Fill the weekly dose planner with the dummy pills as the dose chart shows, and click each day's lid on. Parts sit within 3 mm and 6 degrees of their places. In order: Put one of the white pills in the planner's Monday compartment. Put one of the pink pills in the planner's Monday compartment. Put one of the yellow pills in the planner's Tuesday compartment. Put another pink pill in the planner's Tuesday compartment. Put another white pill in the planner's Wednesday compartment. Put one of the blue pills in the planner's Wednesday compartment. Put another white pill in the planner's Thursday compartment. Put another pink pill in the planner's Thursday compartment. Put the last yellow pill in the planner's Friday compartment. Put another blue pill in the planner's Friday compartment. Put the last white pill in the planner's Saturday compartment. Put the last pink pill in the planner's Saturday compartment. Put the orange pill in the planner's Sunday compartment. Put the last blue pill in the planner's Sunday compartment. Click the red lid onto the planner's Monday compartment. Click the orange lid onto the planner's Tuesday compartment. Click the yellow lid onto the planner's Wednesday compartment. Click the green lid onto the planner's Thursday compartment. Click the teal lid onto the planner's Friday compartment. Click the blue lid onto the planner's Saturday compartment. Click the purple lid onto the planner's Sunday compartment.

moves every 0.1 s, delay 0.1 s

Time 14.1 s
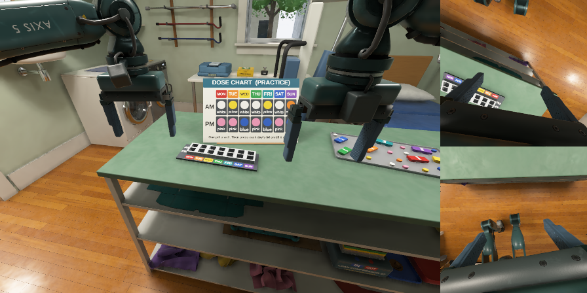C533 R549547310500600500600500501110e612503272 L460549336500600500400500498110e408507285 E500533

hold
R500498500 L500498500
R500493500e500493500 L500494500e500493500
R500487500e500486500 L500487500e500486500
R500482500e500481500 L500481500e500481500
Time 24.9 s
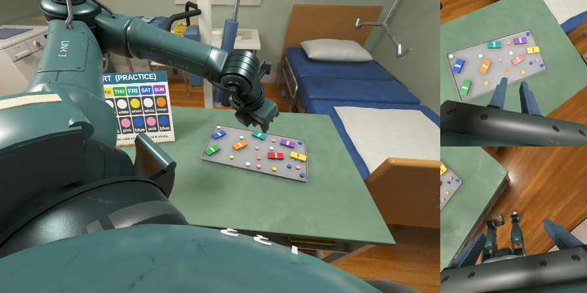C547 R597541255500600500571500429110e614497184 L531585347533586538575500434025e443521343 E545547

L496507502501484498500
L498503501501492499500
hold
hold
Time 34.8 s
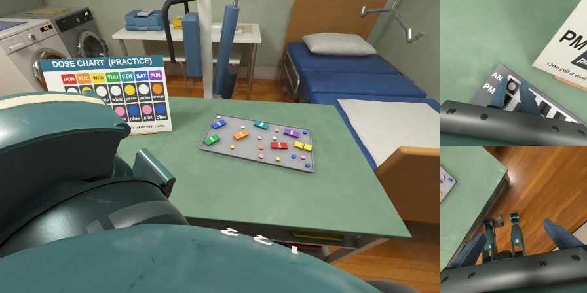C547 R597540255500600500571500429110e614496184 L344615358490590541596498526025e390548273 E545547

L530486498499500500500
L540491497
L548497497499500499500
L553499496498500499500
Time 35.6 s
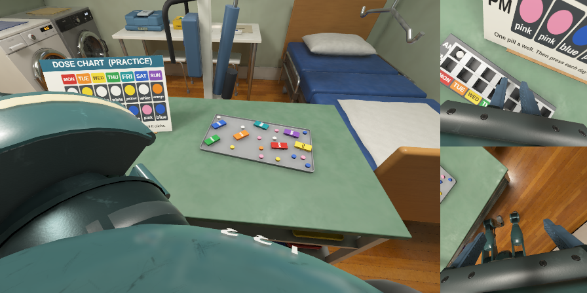C547 R597540255500600500571500429110e614496184 L382610355490592539596500527025e389528267 E545547

L555500496498500498500e500493507
L555501496
L555500497499500499500
L554500496498500500500
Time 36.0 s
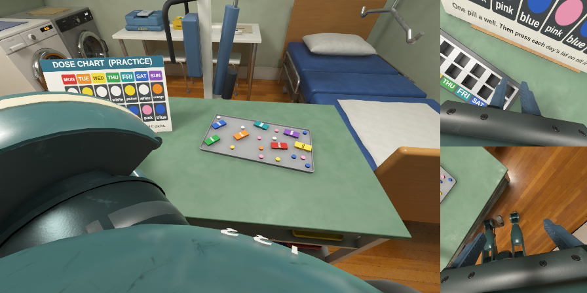C547 R597540255500600500571500429110e614497184 L406610354491593537596499527025e389527271 E545547

L555500496498500499500
L555501496498500499500e501511527
L554500496e503513531
L554500496498500500500e506510539
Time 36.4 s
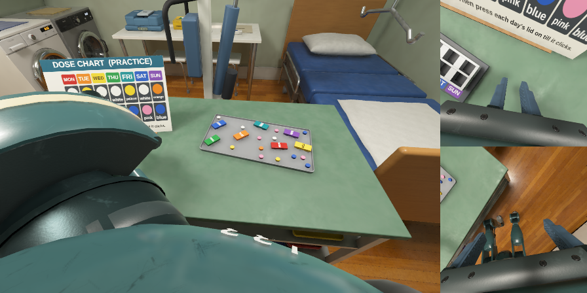C547 R597540255500600500571500429110e614497184 L430610353491593534596499527025e390531284 E545547

L555500496e510509545
L555501496498501499500e514510547
L554501496e520511549
L554500496498500499500
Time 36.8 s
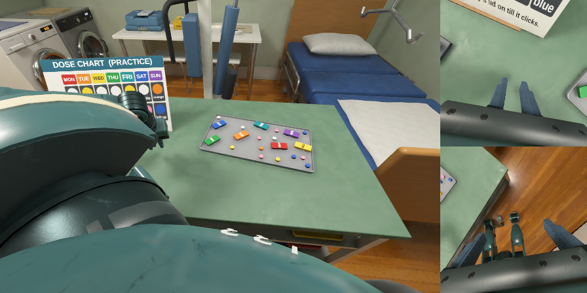C547 R597540255500600500571500429110e614497184 L454610351492594533597500526025e397535304 E545547

L555500496
L554500496498500500500
L554500495498500500500
L554500495498500499500
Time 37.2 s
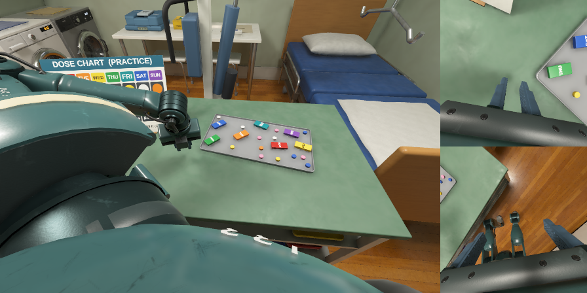C547 R597540255500600500571500429110e614496184 L478610350492595530597500526025e414538327 E545547

L554500496
L554500496498500500500
L555500496e557501529
L555500496499500499500e555498523
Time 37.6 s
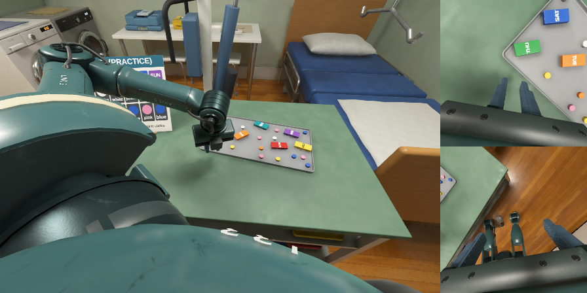C547 R597540255500600500571500429110e614496184 L502610348492596528596500526025e437539342 E545547

L554500496499500499500
L553500496498500500500
L551500496
L546502496499501499500
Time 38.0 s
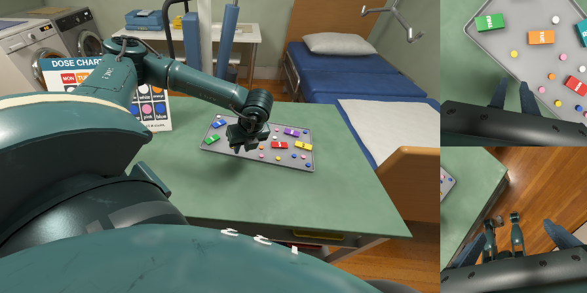C547 R597539255500600500571500429110e614496184 L525610347492596526596501527025e461539348 E545547

L536507497
L525511498499500499500
L513509499
hold
